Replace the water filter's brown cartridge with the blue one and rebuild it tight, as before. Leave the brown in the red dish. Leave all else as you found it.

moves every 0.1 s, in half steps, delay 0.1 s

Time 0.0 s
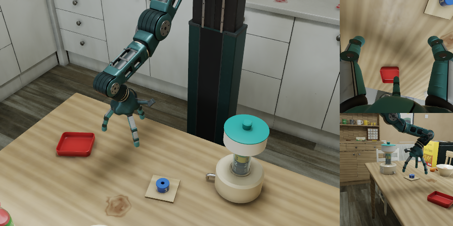C539 R459716498500600500444500417148t500416653i573542653m427542653e485633532

hold
R500500500500496500500t500506500i495497500m505497500
R500500500500488500500t500512500i490494500m510494500
R500498498500478500500t500511500i490494500m510494500
R500498498500470500500t500509500i491495500m509495500
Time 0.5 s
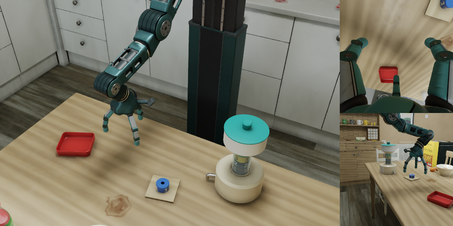C539 R459716498500600500449500414133t500425653i565537653m435537653e485633532

R500498498500464500500t500506500i491495500m509495500
R500498498500462500500t500505500i491495500m509495500
R500498498500462500500t500505500i491495500m509495500
R500498498500460500500t500507500i491495500m509495500
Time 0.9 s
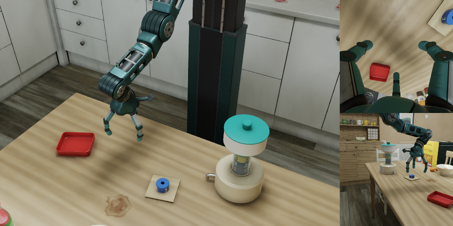C539 R459716497500600500474500403111t500434653i554531653m446531653e488634532

R500496498500460502500t500508500i490494500m510494500
R502496498500462502500t500508500i490494500m510494500
R505498497500462500500t500508500i490494500m510494500
R505498497500462500500t500508500i490494500m510494500
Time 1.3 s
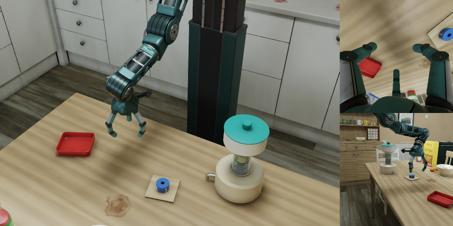C539 R459715497500600500503500400086t500443653i542524653m458524653e492637533

R505496497500462500500t500508500i489494500m511494500
R505494497500462500500t500510500i489494500m511494500
R505494495500462500500t500512500i495497500m505497500
R507494495500462502500t500512500i496498500m504498500
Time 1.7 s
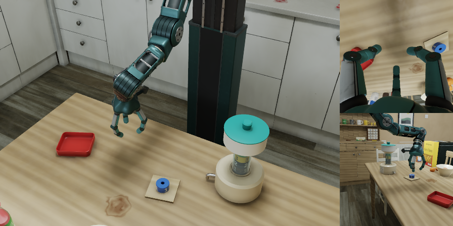C539 R460714496501600500532500405060t500455653i530517653m470517653e496641536

R509494496500462502500t500509499i498499499m502499499
R511494496500462500500t500507498i488493496m512493496
R511492494500462500500t500503500i499499500m501499500
R513490494500462500500t500505499i495497499m505497499
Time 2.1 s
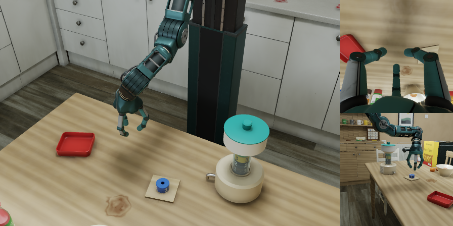C539 R462712495500600500558500418041t500466652i523513651m477513651e500644539

R518488493500460500500t500512497i489494496m511494496
R520488492500460500500t500501501i504502501m496502501
R526484491500462500500m493504502
R535478487500462500500
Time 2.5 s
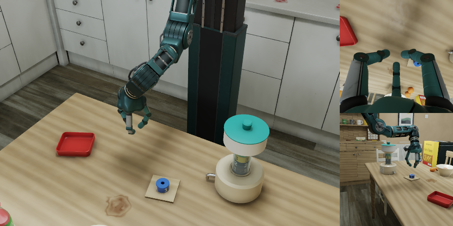C539 R466710493500600500579500439034t500472652i521512651m479512651e505648543

R546474485500462500500t500498500
R553468482500462500500
R556466483500462500500
R559466481498462500500
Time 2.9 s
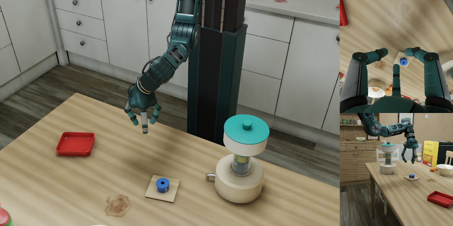C539 R476703490500600500593500464045t500469652i527516653m473515652e510651546

R559468481500462500500
R559466481500460500500
R559466481500462498500
R557466481500462498500
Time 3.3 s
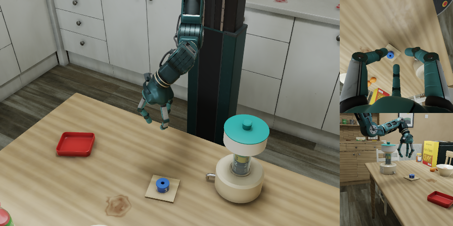C539 R489696486499600500600501493046t500469652i527516653m473515652e516652548

R557464481500462500500
R559466481500462500500
R559466481500462498500
R557466481498462498500
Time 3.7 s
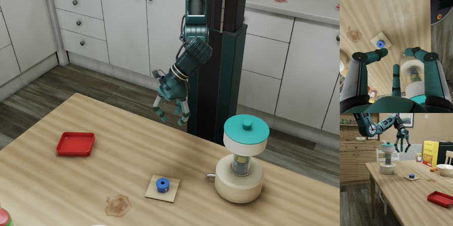C539 R502689482499600500598500522046t500469652i527516653m473515652e520652548

R557466481498460500500
R557466481500460500500
R559464481500462500500
R559464481500462498500
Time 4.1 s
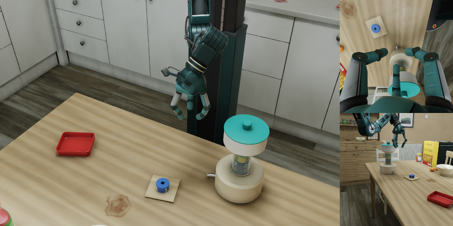C539 R514681478500600500587500550046t500469652i527516653m473515652e524651546

R559466481500462498500
R559466479500462500500
R559462479500462500500
R562460478500462498500
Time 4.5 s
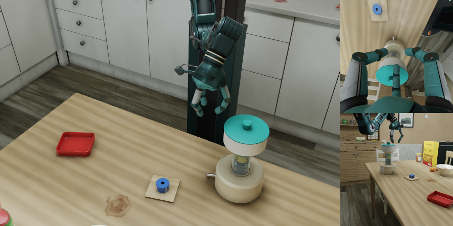C539 R527673473499600500569500572046t500469652i527516653m473515652e529649543

R566458474500462498500
R571454473500462500500
R573450472500462500500
R576448468500462498500
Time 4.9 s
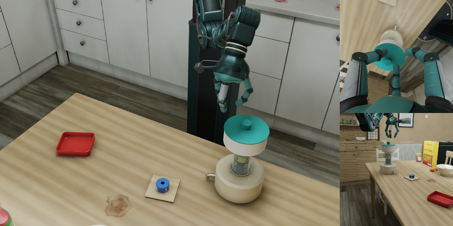C539 R542664468499600500545500589046t500469652i527516653m473515652e534645536

R565454470500468498500
R549464479498478500500
R527480489498486500500
R511492496
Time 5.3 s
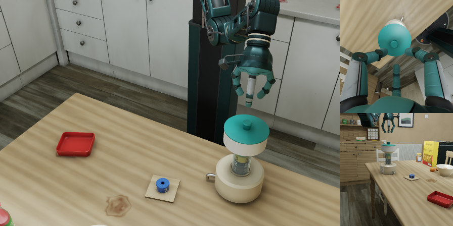C539 R555655462499600500525500597046t500469652i527516653m473515652e541638529

hold
hold
R498500500
R498506500
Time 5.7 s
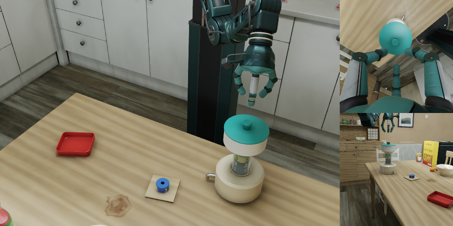C539 R556654462500600500524500597046t500469652i527516653m473515652e542637528

R500518500e498518500
R500536500e500534498
R500548500e500544500
R500550500e498544502
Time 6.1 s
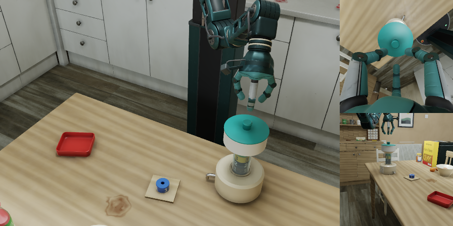C539 R556660462500600500524500597046t500469652i527516653m473515652e541641528

R500546500e500542502
R500536500e500538498
R500520500e502530492
hold
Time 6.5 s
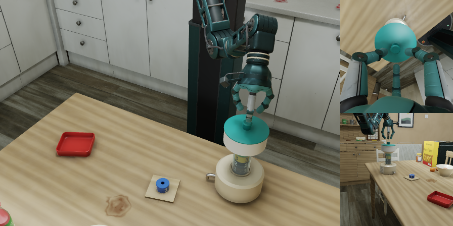C539 R556669462500600500524500597046t500469652i527516653m473515652e541650529

hold
hold
hold
hold
R496522497
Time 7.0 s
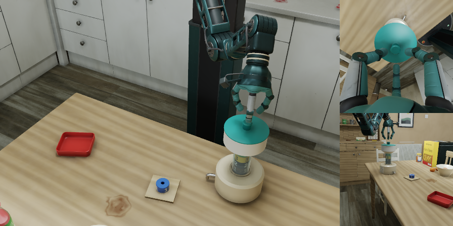C539 R556669462500600500524500597046t500469652i527516653m473515652e542652528

R495542495
R495550495
R498544498
R500528500
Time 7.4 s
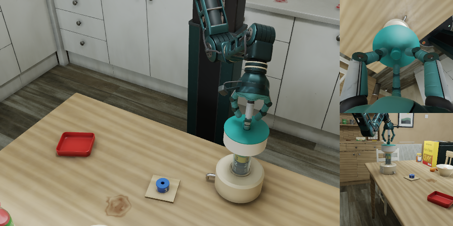C539 R555676461500600500524500597046t500469652i527516653m473515652e540654530

R502510500
hold
hold
Rt500502500i497499500m502499500
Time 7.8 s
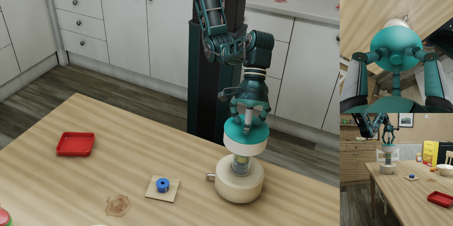C539 R555680461500600500524500597046t500469652i527516653m473515652e540655532

Rt500505500i496497500m504498500
hold
Rt500505500i495497500m504498500
Rt500505500i496497500m504498500
Rt500505500i495497500m504498500
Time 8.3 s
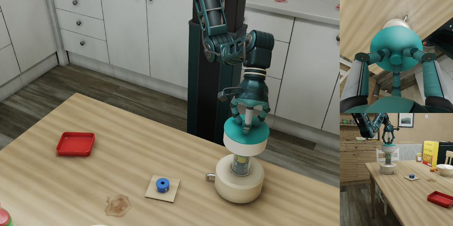C539 R555680461500600500524500597036t500474652i523513653m477513652e540655532

Rt500505500i495497500m504498500
Rt500505500i495497500m504498500
Rt500499500i499500500m504498500
Rt500502499i496498498m503498499
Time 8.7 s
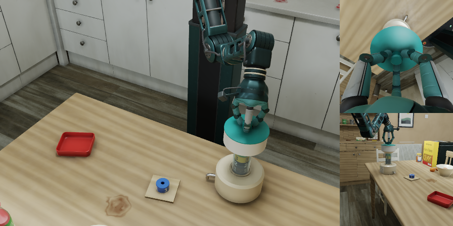C539 R555680461500600500524500597026t500478653i518511653m482511653e540655532

Rt500507497i491495495m508496496
Rt500509496i489494494m509495495
R498498500i490494495
R498490500
R496478501t500507497
R478464506500504500500
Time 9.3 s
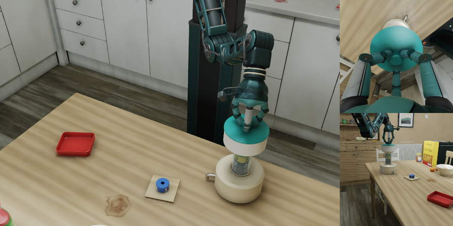C539 R555679461500600500524500597023t500480652i517510652m482510652e540655531

R455456511500510500500
R425460518500514500500t500508497i489493495m510494495
R402472521500514500500t500509496i488492494m511493494
R391494525502514500500t500511495i486492493m513492493
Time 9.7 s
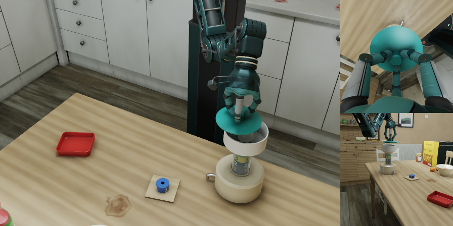C539 R546671463500600499530501595023t500480652i517510652m482510652e536655530

R393514526502514500500
R399536525500516500500m512493494
R408554522500516500500t500510496
R415568520502514500500
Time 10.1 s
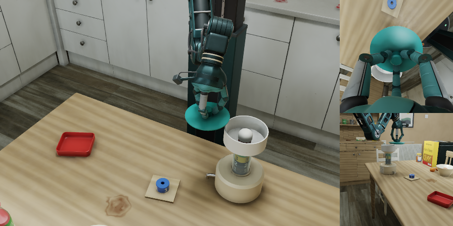C539 R523674468500600500541500591023t500480652i517510652m483510652e525659534

R419576519500514500500
R421578519500516502500
R421578519500514502500
R421578519500514502500
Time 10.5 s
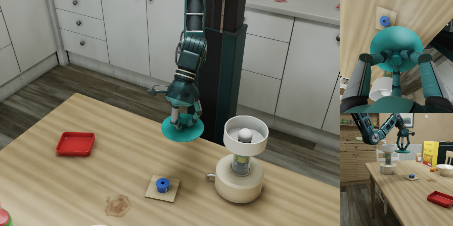C539 R505690473501600500551499586023t500480652i517510652m482510652e518665544

R420578521500514500500
R421576519500514500500
R421576519500514502500
R421578519500516502500
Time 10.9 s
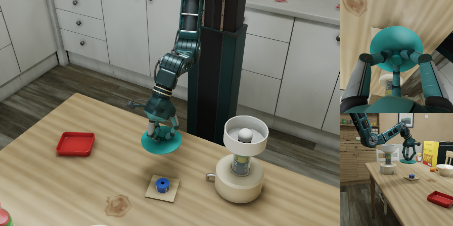C539 R487707477501600501559499580023t500480652i517510652m482510652e513668551

R421578519498516502500
R421576517498514502500
R421576517500514502500
R425574516500514502500
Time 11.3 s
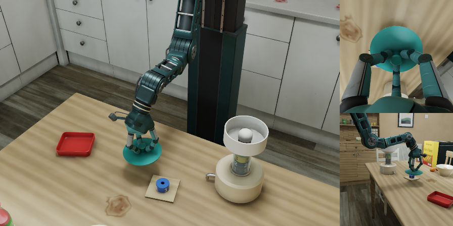C539 R470724481501600500568499573023t500480652i517510652m482510652e509668554

R434572515500514502500
R455558509500510502500
R476542506500506502500i487491494m512492494
R490528500i487491494m512492494
